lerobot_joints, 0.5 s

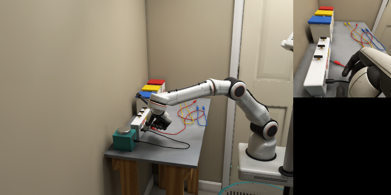R joints -37 35 61 -81 124 114, 671 239 912, 48 -8 -87, -34 -94 -10, 15, tips 24 40 154, 25 93 157, 9 61 105, -14 57 93, -30 54 83. Torso joints 283. Base. Camera 283 1539 1624, 27 -89 -36, -96 -27 -4
{"j1.pos": -37.3, "j2.pos": 34.6, "j3.pos": 60.6, "j4.pos": -81.3, "j5.pos": 123.7, "j6.pos": 113.8, "grip.pos": 11, "thumb_x.pos": 24.0, "thumb_y.pos": 40.4, "thumb_z.pos": 154.4, "index_x.pos": 24.5, "index_y.pos": 92.9, "index_z.pos": 156.6, "middle_x.pos": 8.7, "middle_y.pos": 61.3, "middle_z.pos": 104.7, "ring_x.pos": -14.0, "ring_y.pos": 57.0, "ring_z.pos": 92.5, "little_x.pos": -30.4, "little_y.pos": 54.4, "little_z.pos": 82.6, "t1.pos": 283.0, "forward.pos": 0.0, "left.pos": 0.0, "turn_left.pos": 0.0}

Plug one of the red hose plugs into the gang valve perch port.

{"j1.pos": -31.5, "j2.pos": 33.4, "j3.pos": 68.4, "j4.pos": -85.0, "j5.pos": 126.6, "j6.pos": 119.4, "grip.pos": 11, "thumb_x.pos": 24.2, "thumb_y.pos": 40.7, "thumb_z.pos": 154.7, "index_x.pos": 24.2, "index_y.pos": 93.0, "index_z.pos": 156.4, "middle_x.pos": 8.7, "middle_y.pos": 61.6, "middle_z.pos": 105.3, "ring_x.pos": -14.0, "ring_y.pos": 57.0, "ring_z.pos": 93.5, "little_x.pos": -29.9, "little_y.pos": 55.1, "little_z.pos": 84.9, "t1.pos": 283.0, "forward.pos": 0.3, "left.pos": 0.0, "turn_left.pos": 0.0}
